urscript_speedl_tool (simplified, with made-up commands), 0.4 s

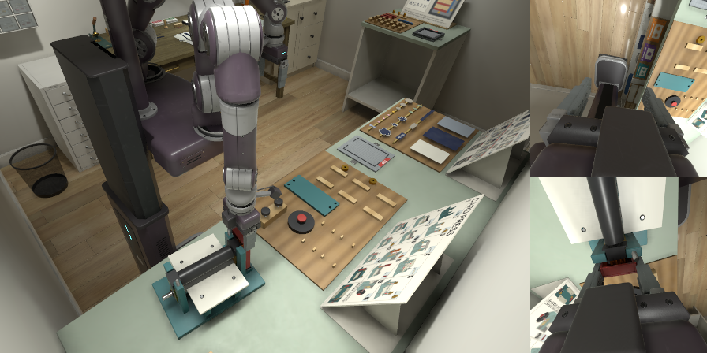R -26 692 498, 1 100 1, -58 0 81, 57. L 46 531 1065, 0 100 0, 70 0 -71, 94. Base. Camera 1679, 3 69 72, 100 -5 0

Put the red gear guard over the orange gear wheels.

right: speedl(in_tool([-0.001, 0.000, 0.021, 0.02, 0.01, 0.00]), a=5)
right: rq_move(128)
left: speedl(in_tool([0.000, 0.000, 0.000, 0.00, 0.00, 0.00]), a=5)
left: rq_move(0)
set_base([0.000, 0.000, 0.000])
